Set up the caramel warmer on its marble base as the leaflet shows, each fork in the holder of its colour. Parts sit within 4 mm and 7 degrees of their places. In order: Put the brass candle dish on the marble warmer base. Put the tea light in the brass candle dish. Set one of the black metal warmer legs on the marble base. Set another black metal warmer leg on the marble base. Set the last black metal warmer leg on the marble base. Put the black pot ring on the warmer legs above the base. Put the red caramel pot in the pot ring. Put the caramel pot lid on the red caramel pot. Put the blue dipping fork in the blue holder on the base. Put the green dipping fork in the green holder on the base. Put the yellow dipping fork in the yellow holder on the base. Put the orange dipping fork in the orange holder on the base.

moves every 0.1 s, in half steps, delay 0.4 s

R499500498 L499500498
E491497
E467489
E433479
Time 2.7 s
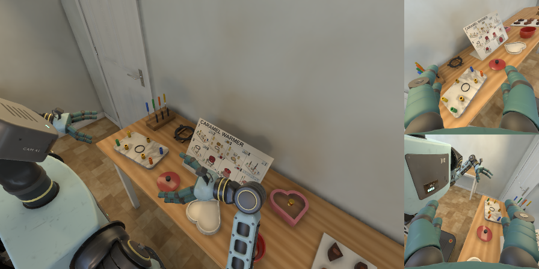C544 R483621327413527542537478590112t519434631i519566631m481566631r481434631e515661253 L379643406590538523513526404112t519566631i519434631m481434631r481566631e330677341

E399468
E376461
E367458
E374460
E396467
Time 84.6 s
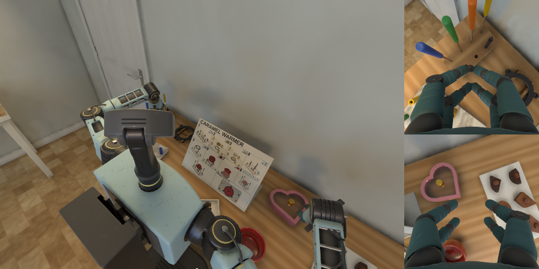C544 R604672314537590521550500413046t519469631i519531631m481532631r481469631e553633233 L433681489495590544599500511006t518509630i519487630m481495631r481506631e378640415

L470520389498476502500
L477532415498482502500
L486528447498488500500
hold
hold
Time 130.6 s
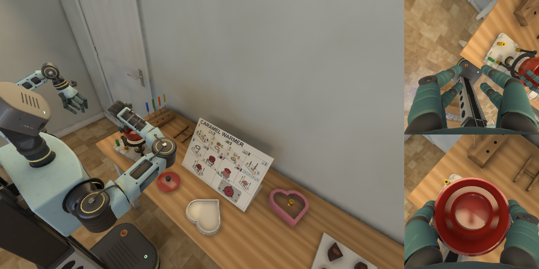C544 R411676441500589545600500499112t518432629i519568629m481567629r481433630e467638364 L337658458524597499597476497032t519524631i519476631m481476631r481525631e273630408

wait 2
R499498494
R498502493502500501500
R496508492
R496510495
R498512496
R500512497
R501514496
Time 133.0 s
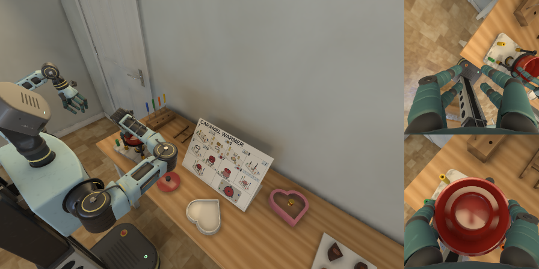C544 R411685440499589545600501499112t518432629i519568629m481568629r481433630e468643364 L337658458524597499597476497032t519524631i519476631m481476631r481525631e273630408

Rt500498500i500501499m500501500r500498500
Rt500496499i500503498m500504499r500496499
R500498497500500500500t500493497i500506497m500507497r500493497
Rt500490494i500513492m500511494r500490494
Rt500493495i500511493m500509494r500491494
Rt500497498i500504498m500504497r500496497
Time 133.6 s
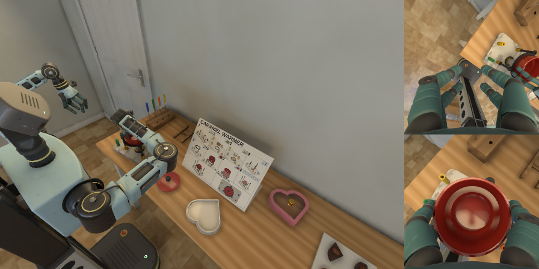C544 R411685440499589546600501499112t519429629i519571628m481570628r481430629e468644363 L337658458524597499597476497032t519524631i519476631m481476631r481525631e273630408

Rt500501500i500497502m500499500
Rr500502501
hold
hold
hold
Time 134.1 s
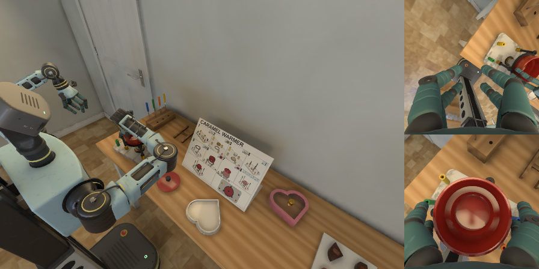C544 R411685440500589546600501499112t519421624i519581622m481579623r481421624e468644364 L337658458524597499597476497032t519524631i519476631m481476631r481525631e273630408

hold
R502472497e498482503
R502446497e496468505
R501428496
R501430496
R500448497
hold
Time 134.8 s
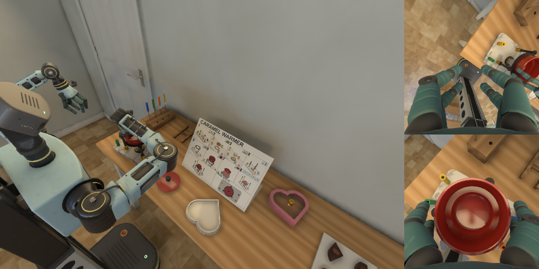C544 R411684440499589546600501499112t519423624i519578624m481578624r481423624e468643364 L337657458524597499597476497032t519524631i519476631m481476631r481525631e273630408

hold
hold
hold
R513494483500498500500t500506504i500493504m500494504r500506504
R526488467498494499500t500512507i500487507m500488507r500512507
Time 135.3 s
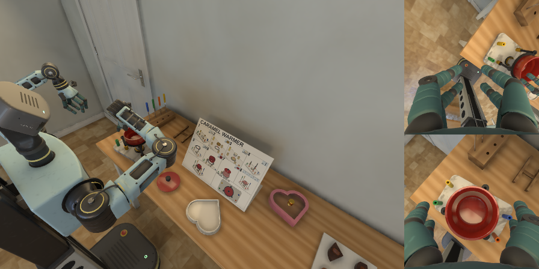C544 R411673440499589546600501500112t519423624i519578624m481578624r481423624e467638364 L337658458524597499597476497032t519524631i519476631m481476631r481525631e273630408

R537484455497492500500t500512506m500488506r500512506
R544482450496492499500t500512504i500489504m500488504r500512504
R547484445496490499500t500511501i500490502m500489502r500511502
R550484442494490498500t500513501i500487501m500486501r500514501e549496452
R554486440494488498500t500512500i500488500m500487500r500512500e550496448 Le502504504
R555488439494488498500t500511500i500489500m500488500r500511500e547494445
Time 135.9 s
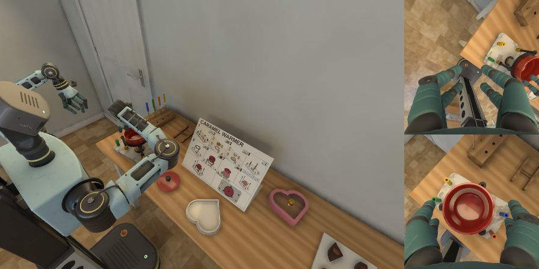C544 R414672436499589545600501502112t519432630i519568629m481569629r481431629e471637361 L337658458524597499597476497032t519524631i519476631m481476631r481525631e273630408

R556494437494488498500t500511500i500490500m500489500r500511500
R555498436494488498500t500511500i500489500m500488500r500511500
R555504436494488498500t500511500i500489500m500488500r500511500
R555508436493490499500t500511500i500489500m500488500r500511500
R553514438494490501500t500511500i500489500m500488500r500511500
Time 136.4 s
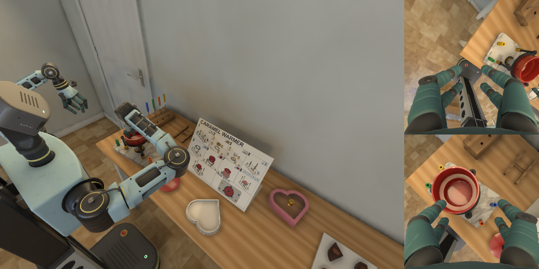C544 R423669426496590543600500509086t519450631i519552631m481551631r481449631e481637352 L337658458524597499597476497032t519524631i519476631m481476631r481525631e272630408

R553520438494490501500t500505500i500489500m500495500r500510500
R554526440496488499500t500504500i500495500m500495500r500505500
R551532441494488498500i500495500m500497500r500504500
R548536444494490498500t500505499i500495499m500493499r500506499
R547540445494490498500t500501499i500499499m500499499r500501499
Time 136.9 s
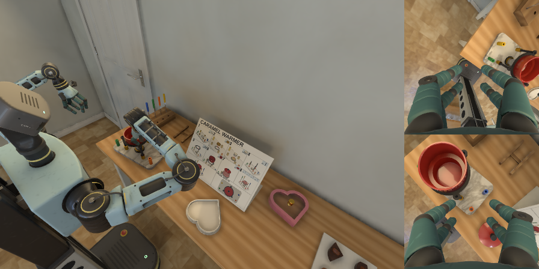C544 R435670413493592539598500517051t519468631i519536632m481533631r481465632e491640336 L337658458524597499597476497032t519524631i519476631m481476631r481525631e273630408

R546544447496490499500i500499500m500499500r500501500
R545548449496490499500t500499500r500499500
R544552450496492499500
R542554452496492499500
R540556452496492499500
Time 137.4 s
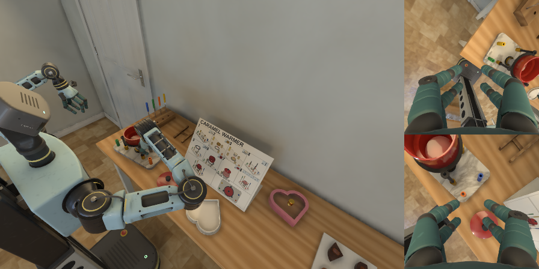C544 R444676403491593536597500524040t519472631i519529631m481528631r481472631e495643324 L337657458524597499597476497032t519524631i519476631m481476631r481525631e273630408

R538556454497492498500
R538556454497492498500
R537556455497492498500
R535552458496492499500
R532546462496494499500
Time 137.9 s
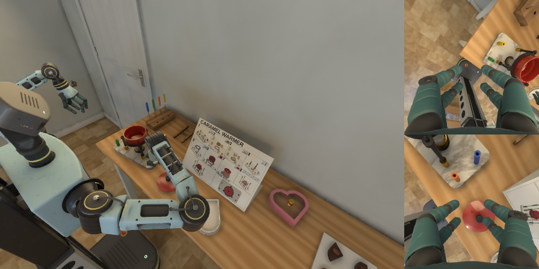C544 R453686393489594533595500530042t519471631i519529631m481529631r481471631e496647310 L337657458524597499597476497032t519524631i519476631m481476631r481525631e273630408

R528542466496494499500
R526538470
R517526478498496499500
hold
hold
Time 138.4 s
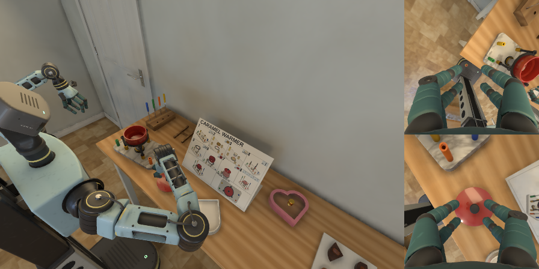C544 R460697385489595530594500535042t519471631i519529631m481529631r481471631e495648298 L337657458524597499597476497032t519524631i519476631m481476631r481525631e273630408

hold
hold
hold
hold
R500500500
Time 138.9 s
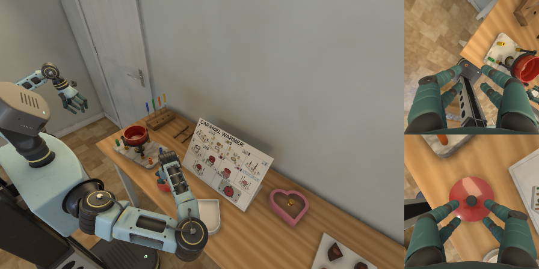C544 R463702381488595528593500538042t519471631i519529631m481529631r481471631e494649293 L337657458524597499597476497032t519524631i519476631m481476631r481525631e273630408

hold
hold
R498500499
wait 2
R498522499e502498501
R497542498
R498556499
R498556499
R500540497
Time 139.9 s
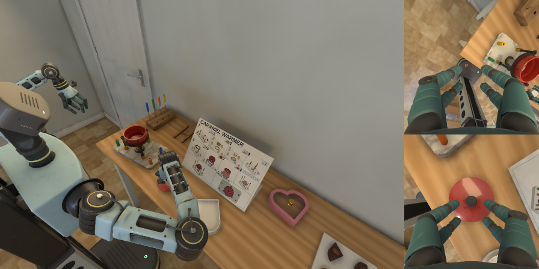C544 R463703382488595528593500538042t519471631i519529631m481529631r481471631e494649294 L337657458524597499597476497032t519524631i519476631m481476631r481525631e273630408

hold
hold
hold
hold
R500500500t500504500i500494500m500495500r500505500
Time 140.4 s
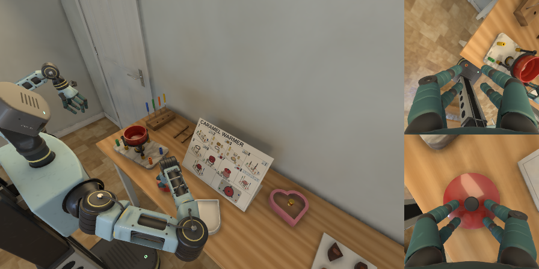C544 R463712382488595528593500538042t519471631i519529631m481529631r481471631e494651294 L337657458524597499597476497032t519524631i519476631m481476631r481525631e273630408

hold
Rt500504500i500494500m500495500r500505500
Rt500504500i500494500m500495500r500505500
Rt500504500i500494500m500495500r500505500
Rt500504500i500494500m500495500r500505500
Rt500504500i500494500m500495500r500505500
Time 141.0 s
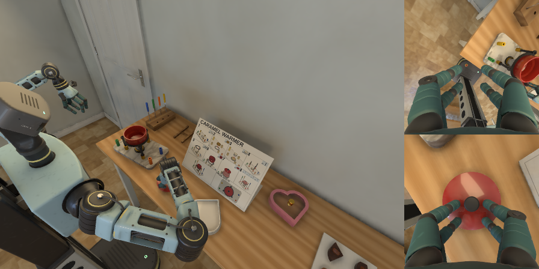C544 R463713382488595528593500538035t519474631i519526631m481526631r481474631e494651294 L337657458524597499597476497032t519524631i519476631m481476631r481525631e273630408

Rt500504500i500499499m500495500r500505500
Rt500504500m500495500r500505500
Rt500499500i500500499m500495500r500505500
Rm500495500r500505500
Ri500499500m500495500r500505500
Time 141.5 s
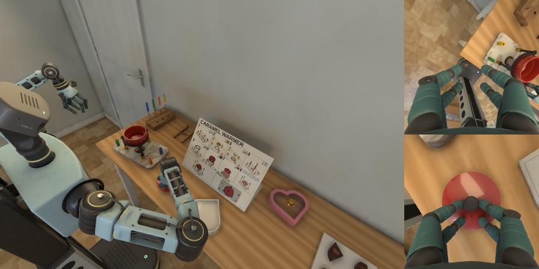C544 R463712382489595528593500538023t519480631i519519632m481520631r481480631e494651294 L337657458524597499597476497032t519524631i519476631m481476631r481525631e273630408

Rm500495500r500505500
Rm500495500r500505500
Rm500495500r500505500
Rm500495500r500505500
Rm500495500r500505500
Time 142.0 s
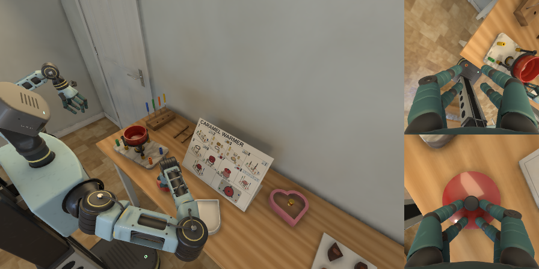C544 R463712382489595528593500538024t519479631i519520631m481514631r481486631e494651295 L337657458524597499597476497032t519524631i519476631m481476631r481525631e273630408

Rt500503499i500495498m500496498r500504498
Rt500510497i500485495m500487494r500513494
Rt500516495i500476490m500479488r500521488
Rt500514495
Rt500511496i500483493m500484491r500515491
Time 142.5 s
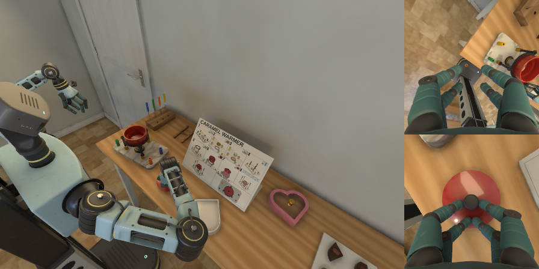C544 R463712382489595528593500538023t519480631i519519631m481507631r481493631e494651294 L337657458524597499597476497032t519524631i519476631m481476631r481525631e273630408

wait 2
R498470499t500508498i500487495m500488494r500512494
R495440504t500506498i500489496m500491495r500509495
R483408515t500507498i500488496m500489495r500511495
R470392530500502500500t500506498i500489497m500490496r500509496
R453382545t500508497i500487495m500488494r500512494
R442380556500504500500t500510496i500484493m500485492r500515492
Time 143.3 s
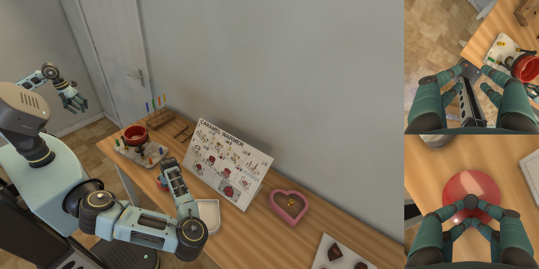C544 R463712382488595528593500538018t519482630i519517631m481505630r481494630e494651294 L337657458524597499597476497032t519524631i519476631m481476631r481525631e273630408

R434382565500504500500t500512496i500481492m500483491r500517491
R429384569500506500500t500513495i500479490m500481489r500519489e496464626
R421394576t500514494i500477489m500479487r500521487e486458633
R416404582502506501500t500515494i500475488m500478486r500522487e472454638
R407422590502506501500e460460641
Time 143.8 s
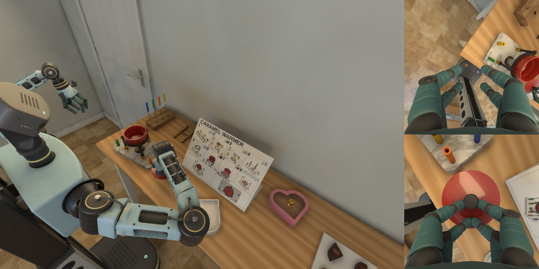C544 R457692388489595528593500537019t519482630i519517631m481505630r481494630e496647304 L337657458524597499597476497032t519524631i519476631m481476631r481525631e273630408

R403440597502508501500r500522487e444462638
R397460600503508500500e430464633
R395476603503508500500 Le502496501
R394488605503508500500
R395496603503508500500
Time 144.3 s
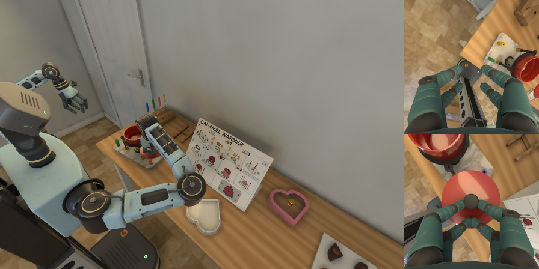C544 R442672404490595528594500533018t519483630i519516631m481505630r481495630e493640331 L337657458524597499597476497032t519524631i519476631m481476631r481525631e273630408

R412512588
R431526566504504501500
R459526539
hold
hold
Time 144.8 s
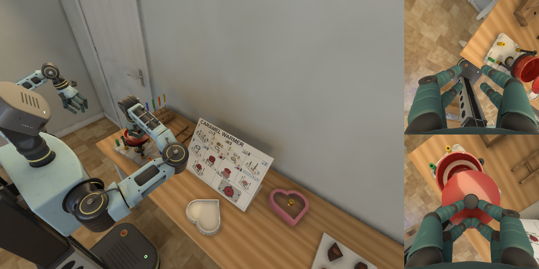C544 R419667427492596528596500527018t519483630i519516631m481505630r481495630e473632359 L337657458524597499597476497032t519524631i519476631m481476631r481525631e272630408

hold
hold
hold
R501498498503500500500
R501500498506502499500
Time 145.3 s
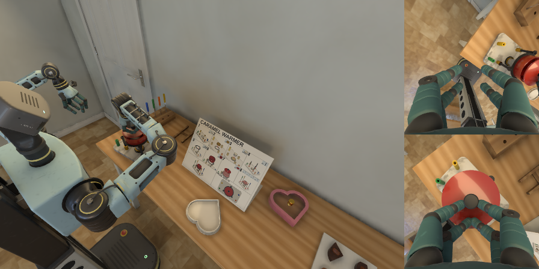C544 R412670434492595529597500526018t519483630i519516631m481505630r481495630e468634363 L337657458524597499597476497032t519524631i519476631m481476631r481525631e272630408

R501504498
R502508497
R502510497
R502512497
R500514497
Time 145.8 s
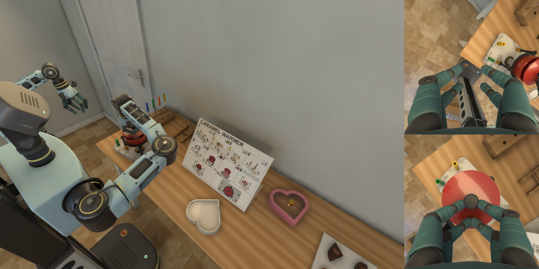C544 R412671434493595530597499526018t519483630i519516631m481505630r481495630e468634363 L337658458524597499597476497032t519524631i519476631m481476631r481525631e272630408

R500514497
R500510497
hold
hold
hold
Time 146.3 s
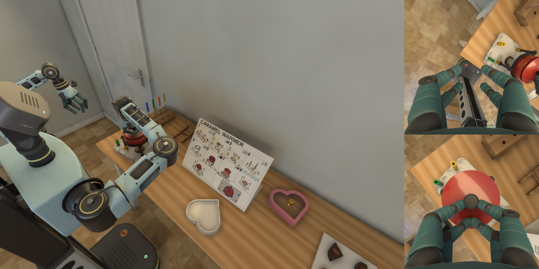C544 R412673435493595532597499525018t519483630i519516631m481505630r481495630e469635363 L337658458524597499597476497032t519524631i519476631m481476631r481525631e272630408

R501498496t500514495i500476489m500479488r500521488
R501500496t500507498i500488496m500489495r500511495
Rt500499500i500501500m500501500r500499500
Rt500498500i500502500m500502500r500498500
Rt500496500i500504500m500504500r500496500
Rt500489500i500511499m500518500r500482500
Rt500488501i500511500m500520501r500480501
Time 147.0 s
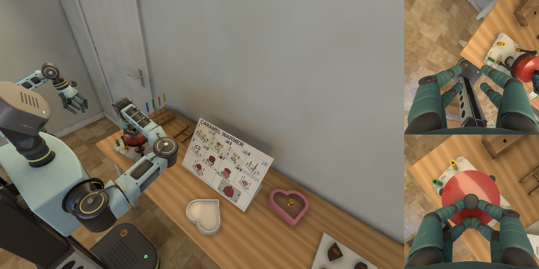C544 R412675435493595532597499525018t518482630i519517631m481505630r481494630e469636363 L337657458524597499597476497032t519524631i519476631m481476631r481525631e272630408

Rt500494500i500506500m500520500r500478500
Rt500501500m500510500r500483500
Rt500503500m500503500r500490500
R500498497r500500501
Rr500505500
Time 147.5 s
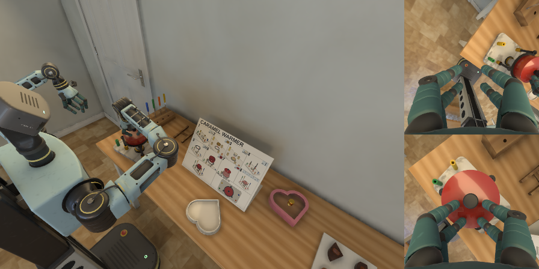C544 R412675434493595532597499525040t519471631i519527631m481521631r481479630e469636363 L337658458524597499597476497032t519524631i519476631m481476631r481525631e273630408

Rr500506500
hold
hold
R504468495 L531504512506504502500i500501500m500501500r500499500
R510440490 L564508529513508503500t500495499i500508498m500508498r500492498
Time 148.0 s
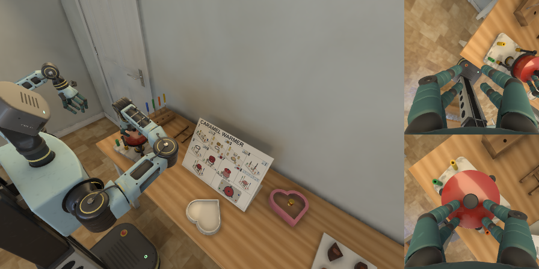C544 R412675435493595532597499525038t519473631i519527631m481527631r481471631e469636363 L337657458524597499597476497032t519524631i519476631m481476631r481525631e272630408

R531424476 L596514546519510505500t500498500i500503500m500502500r500497500
R556424457 L616516556522512504500t500494499i500509498m500509498r500491498
R579434440 L628518561524514506500t500501501i500499501m500499501r500501501
R596444428 L632518562526514505500
R604460421 L632520562526514505500i500496501m500496501
R608472416e571498408 L632518562528514506500
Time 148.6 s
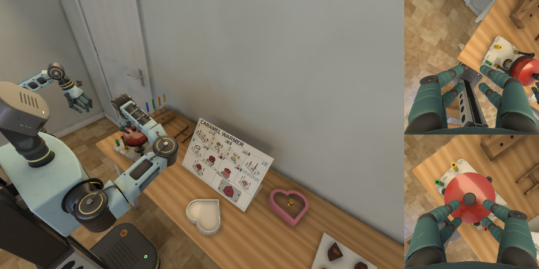C544 R414668434493594532597499525038t519473631i519527631m481527631r481473631e470633362 L344659462522597503597478492025t519521631i519480630m481480630r481520630e276631415

R608490416e569508401 L631518563528514506500e617530575
R609508418 L632518564528514506500e619524562
R608528419 L632518564529516505500
R605544420 L632520562529516505500
R603556423 L631520563529516505500
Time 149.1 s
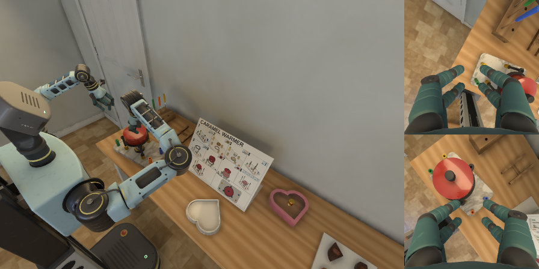C544 R431658421493594533597499525038t519473631i519527631m481527631r481473631e483632349 L369663475519597516597484480026t519522631i519479631m481479631r481521631e295640436

R597560426 L628518561528514506500
R584558434 L616516556526512505500
R568548444 L597514547522510504500
R544532463 L564508532516508502500
R523516480
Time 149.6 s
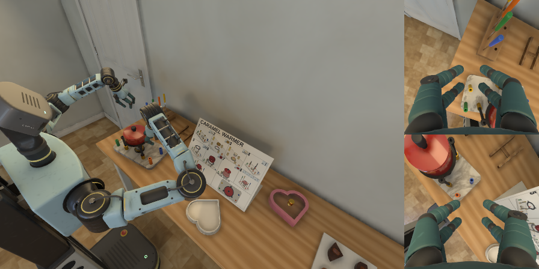C544 R453663406493594533597499525038t519473631i519527631m481527631r481473631e494637327 L395667489517594530595493468027t519522631i519479631m481478631r481521631e319644447

hold
hold
hold
L498500499
hold
